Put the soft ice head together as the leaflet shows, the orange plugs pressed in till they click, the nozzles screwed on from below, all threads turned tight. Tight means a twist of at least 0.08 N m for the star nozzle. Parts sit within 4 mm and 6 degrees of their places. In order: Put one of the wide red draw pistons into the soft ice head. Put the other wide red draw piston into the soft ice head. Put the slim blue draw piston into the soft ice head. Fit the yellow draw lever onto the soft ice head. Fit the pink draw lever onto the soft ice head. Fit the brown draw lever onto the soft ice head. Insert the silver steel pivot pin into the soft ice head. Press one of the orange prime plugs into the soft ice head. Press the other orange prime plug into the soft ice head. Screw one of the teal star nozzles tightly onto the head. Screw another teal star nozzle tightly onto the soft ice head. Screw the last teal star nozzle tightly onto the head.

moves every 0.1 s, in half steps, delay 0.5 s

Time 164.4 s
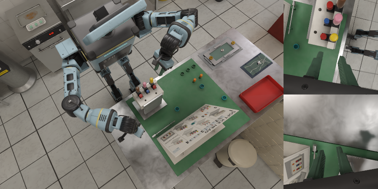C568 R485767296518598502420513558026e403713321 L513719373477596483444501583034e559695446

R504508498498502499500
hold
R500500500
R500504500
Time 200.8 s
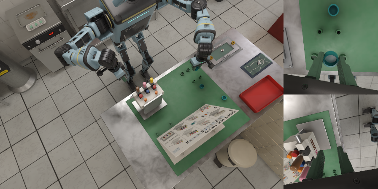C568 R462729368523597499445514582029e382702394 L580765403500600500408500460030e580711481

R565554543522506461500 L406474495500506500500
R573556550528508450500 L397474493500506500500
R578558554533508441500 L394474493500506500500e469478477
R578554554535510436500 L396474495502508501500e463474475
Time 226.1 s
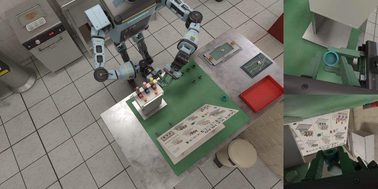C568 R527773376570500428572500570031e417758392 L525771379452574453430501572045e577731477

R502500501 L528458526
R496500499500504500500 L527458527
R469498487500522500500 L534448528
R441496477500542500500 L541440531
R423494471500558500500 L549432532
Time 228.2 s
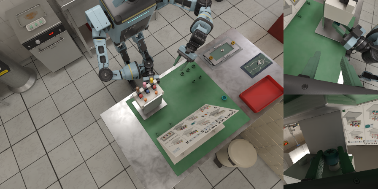C568 R508772358517500401599500517031e425763395 L545743393452574453430500572045e590718492

R499498502
R499494502503500500500
R499490502
R500488500502502501500
R500488500
R500488503
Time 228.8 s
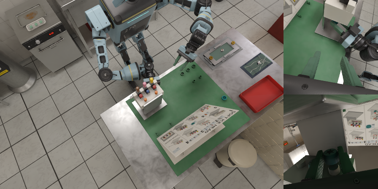C568 R508772356517500401599500517031e424763394 L545743393452574453430500572045e590718492

R499488502
R500488500
R501488498
R500492500
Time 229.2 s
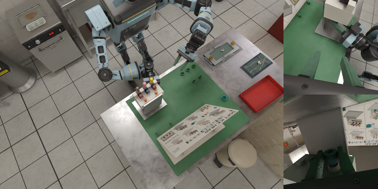C568 R508769357516501401599500516031e425762394 L545743393452574453430500572045e590718492

R500496500
hold
hold
hold
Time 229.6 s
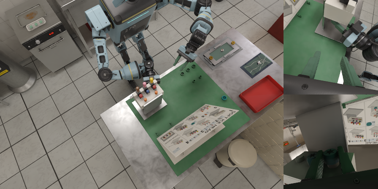C568 R508767357516501401599500516031e425761393 L545743393452574453430500572045e590718492

R500498500
R500496500500496500500
R503496500500484500500
R503496500500470500500
R503496500500464500500
R503498500500466500500
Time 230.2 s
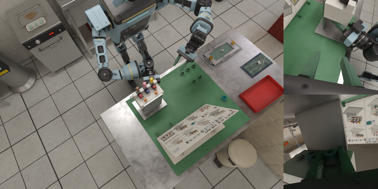C568 R508766357516501401599500516031e425761393 L545743393452574453430500572045e590718492

R501502498500480500500
R500508500
R500510500500500500500
hold
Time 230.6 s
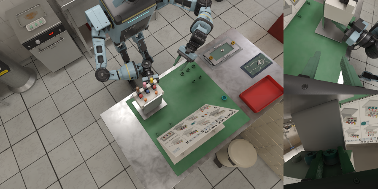C568 R508766357527502404596500528031e419759392 L545743393452574453430500572045e590718492

hold
R500500500500500500500
hold
hold
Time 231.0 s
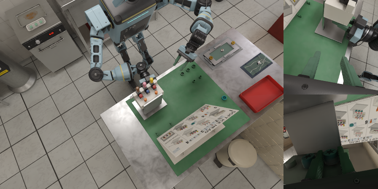C568 R509766357543501410590500543031e411757391 L545743393452574453430500572045e590718492

hold
R500500500500500500510
R500500500500500500505
hold
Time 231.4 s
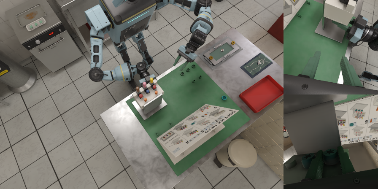C568 R509766357543501410590500543031e411757391 L545743393452574453430500572045e590718492

hold
hold
R503500503500502500500
R506500508
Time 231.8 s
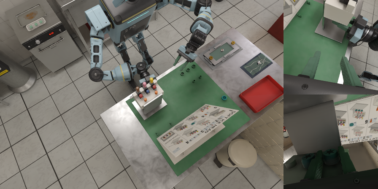C568 R509766357543501410590500543037e411757391 L545743393452574453430500572045e590718492

R509500502501502498500
R511500493
R513500487
R511500486
R501500486
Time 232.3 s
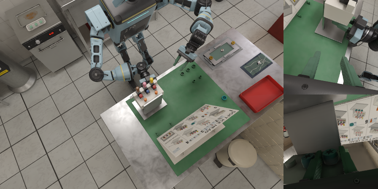C568 R509766358542501409591500542036e411757391 L545743393452574453430500572045e590718492

R489500488
R483500499
R485500511
R484500516
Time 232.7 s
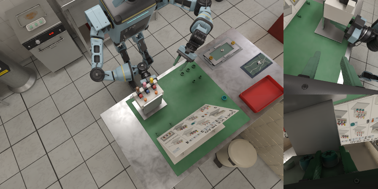C568 R510766355541501409591500541036e413757391 L545743393452574453430500572045e590718492

R485500519
R496500515
R510500510
R516500500
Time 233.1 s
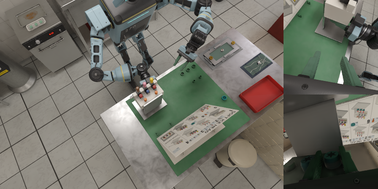C568 R509766355542501409591499542037e410757391 L545743393452574453430500572045e590718492

R516500490
R514500483
R512500482
R503500484
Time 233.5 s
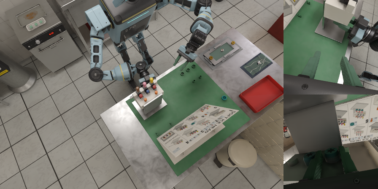C568 R508766358541501409591500541036e411758392 L545743393452574453430500572045e590718492

R489502488
R483500499
R484500510e488494498
R484500516
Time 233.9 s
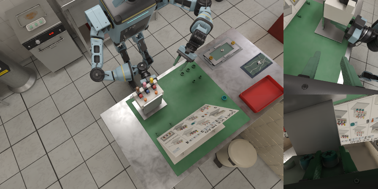C568 R510766355541501409591500541036e413758392 L545743393452574453430500572045e590718492

R484500516
R496500515
R510500510
R517500501
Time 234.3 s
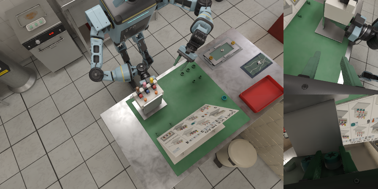C568 R509766355542501409591499542037e410757391 L545743393452574453430500572045e590718492

R516500490
R514500483
R512500482
R503500484
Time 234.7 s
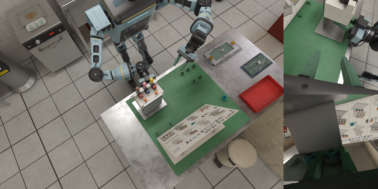C568 R508766358541501409591500541036e411758392 L545743393452574453430500572045e590718492

R489500488
R481500498
R484500510
R488500508
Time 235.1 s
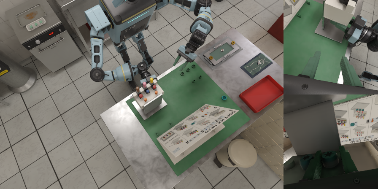C568 R510766356541501409591499541037e413758391 L545743393452574453430500572045e590718492

R490500502
hold
hold
R489500504
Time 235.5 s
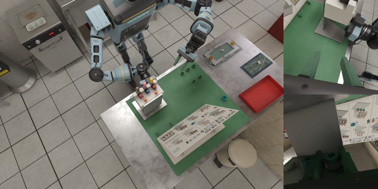C568 R509766355542501409591499542037e410757391 L545743393452574453430500572045e590718492

R487500513
R499500514
R511500509
R517502498
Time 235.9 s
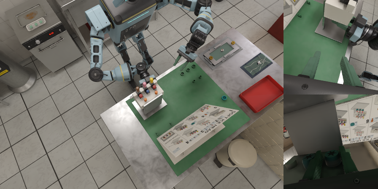C568 R508766356542501409591499542037e410757391 L545743393452574453430500572045e590718492

R516500487
R514500483
R511502483e507490495
R500502484
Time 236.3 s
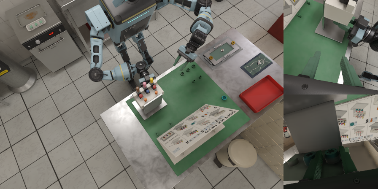C568 R508766359541501409591500541036e411758392 L545743393452574453430500572045e590718492

R488502490
R482500500
R484498513
R484498516
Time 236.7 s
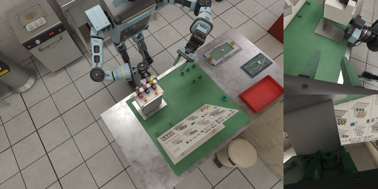C568 R510766355541501409591499541036e413757391 L545743393452574453430500572045e590718492

R486500517
R499500514
R511500509
R517500498
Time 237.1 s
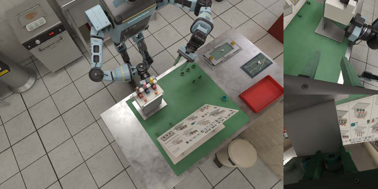C568 R509766356542501409591499542037e410757391 L545743393452574453430500572045e590718492

R516500487
R514500483
R512500482
R500500482
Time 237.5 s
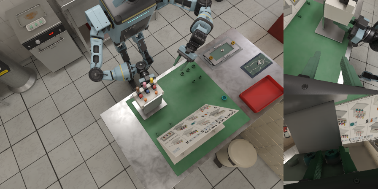C568 R508766359541501409591500541036e411758392 L545743393452574453430500572045e590718492

R487500487
R483498499
R484500513
R482500519
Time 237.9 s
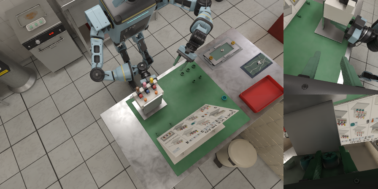C568 R510766355541501409591499541036e413758391 L545743393452574453430500572045e590718492

R482500519500502500500
R494500508500510500500
R504500498500518500489
R505500494500514500500
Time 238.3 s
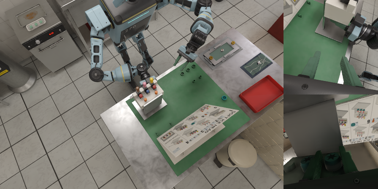C568 R509766355542501409591499542037e410757391 L545743393452574453430500572045e590718492

R504500495500506500500
hold
R499500494500498500500
R502500494500486500493e477484494
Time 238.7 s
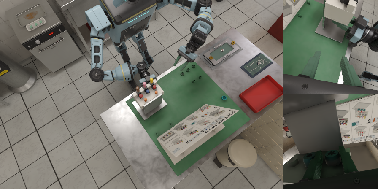C568 R508766357536501407593499536035e414759392 L545743393452574453430500572045e590718492

R504500495500472500504
R504500495500466500500
R504500498500466500500
R503500500500470500500
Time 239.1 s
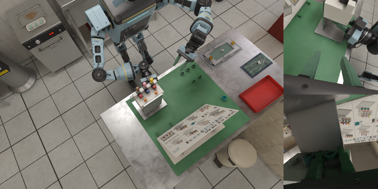C568 R508766357534501406594499534031e415759392 L545743393452574453430500572045e590718492

R502502501500474500500
R500502500500484500500
hold
hold
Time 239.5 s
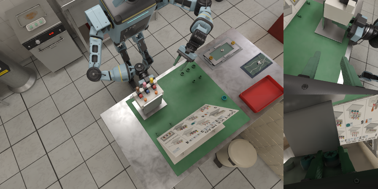C568 R509766357553501415585500553031e405755391 L545743393452574453430500572045e590718492

R497502500500498500510
R497502500500498500506
hold
hold
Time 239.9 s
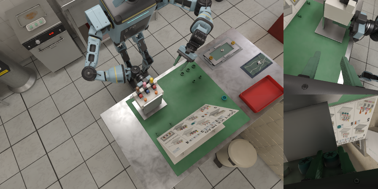C568 R510766357563501422578500563031e400753391 L545743393452574453430500572045e590718492

L500500500
hold
hold
R485498519
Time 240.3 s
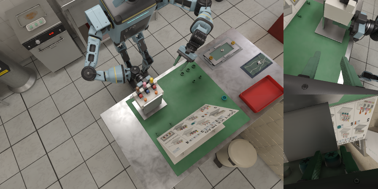C568 R509766357563501422578500563037e399753391 L545743393452574453430500572045e590718492

R467498540
R455502548
R447504539e457494511
R428512516500506500500e443488515
R405516489500516500500e433486522
R388506475500530500500e437484523
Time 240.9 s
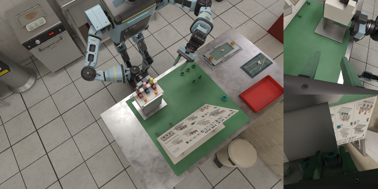C568 R507766360563501423577500563037e396753392 L545743393452574453430500572045e590718492

R382490470498540499500e451484519
R385472470500548500500e464482512
R388456473500552500500e472480508
R390444467500550500500e472472508
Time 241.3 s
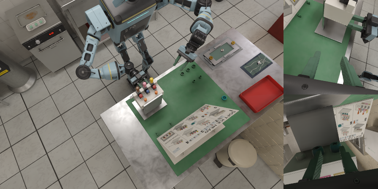C568 R493768365561501421579500561037e384751396 L545743393452574453430500572045e590718492

R398448463500542500500e470468509
R417456460500528500500
R440466463500514500500
R467478478500506500500
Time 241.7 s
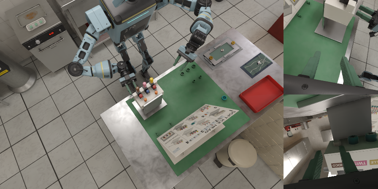C568 R468764360534501406594500534037e375747399 L545743393452574453430500572045e590718492

hold
R501500498
hold
hold
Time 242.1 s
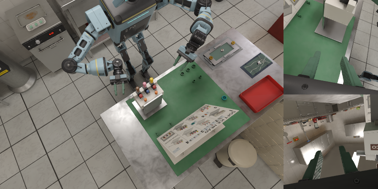C568 R450755353510501401599500510037e369741401 L545743393452574454430500572045e590718492

hold
B501499500
B504496500
B508491500
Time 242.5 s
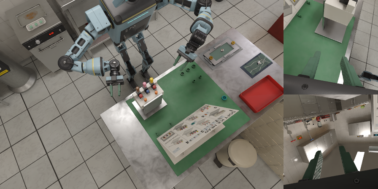C568 R446752350508501400600500508037e366738402 L545743393452574453430500572045e590718492

B513487500
B518482500
B522478500
B525474501
B528471501
